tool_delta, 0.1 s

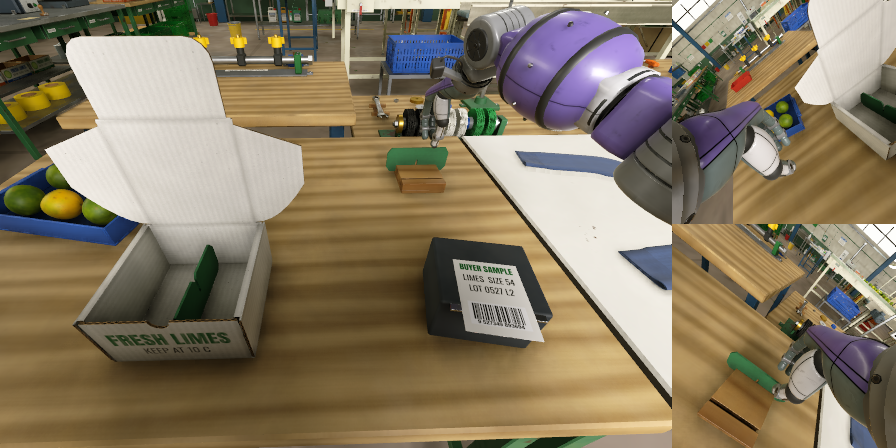R 202 270 592, 0 100 0, -12 0 99, 22, tips 15 28 124, 21 65 125, 4 65 125, -13 66 122. L -410 166 199, 1 100 0, -5 0 -100, 24, tips 15 -27 124, 21 -66 125, 4 -67 125, -13 -67 121. Base. Head -12 41. Camera 358, 0 66 76, 100 0 0

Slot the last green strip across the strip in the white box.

R499499520501500501492t500504500i500497500m500495500r500494500 L500500500500500500501t500500500i500500500m500500500r500500500 E501500
